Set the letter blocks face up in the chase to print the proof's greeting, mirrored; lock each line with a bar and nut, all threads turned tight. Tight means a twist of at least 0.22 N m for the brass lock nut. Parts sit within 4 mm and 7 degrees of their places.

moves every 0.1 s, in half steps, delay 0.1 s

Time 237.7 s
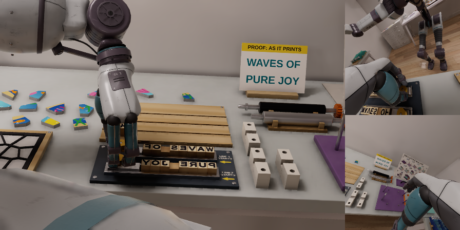C527 R593549418500600500538500593119t521486652i530630654m506630655e608548295 L476616441501600500467501594015t521462654i534427654m508426655e364547434

L503506500500592503500
L502504499500582503500e577494507
L502506499501566502500t503480494
L502504499501544502500
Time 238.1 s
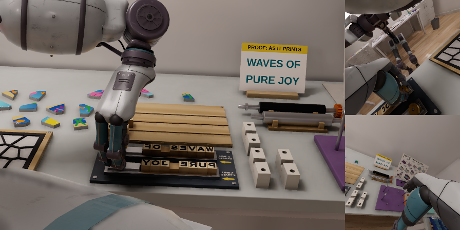C527 R594549418500600500538500593119t521486652i530630654m506630655e608548295 L476616441501600499526501597015t521462654i534427654m508426655e381547437

L502504499
L502506499500506503500
hold
hold
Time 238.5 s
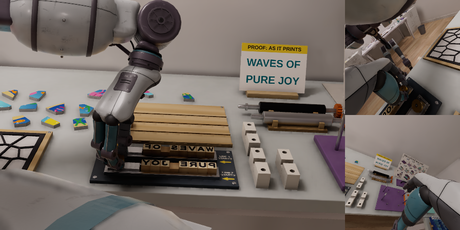C527 R593549418500600500538500593119t521486652i530630654m506630655e608548295 L476616441501600499539500592015t522462654i534427654m508426655e386547437

L502504499500496500500t501490497i499505498m500504498
L502504499500488500500t500501500i500501500m500501500
L502504499500474500500i500499500m500499500e480498498
L502502499500458500500
